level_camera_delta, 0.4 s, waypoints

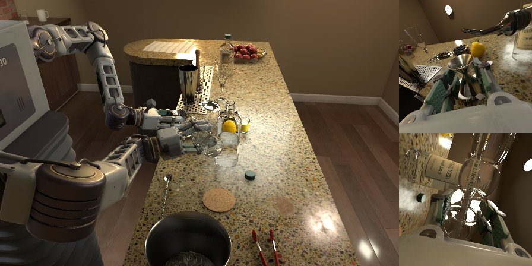R 25 492 782, 94 -7 33, -7 -100 -2, 60. L -81 559 996, 88 27 40, 42 0 -91, 38. Camera 644, 1 53 85, 100 -1 0

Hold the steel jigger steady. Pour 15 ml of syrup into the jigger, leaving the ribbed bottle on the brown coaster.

R501470492533500514490 L500500506500499500493
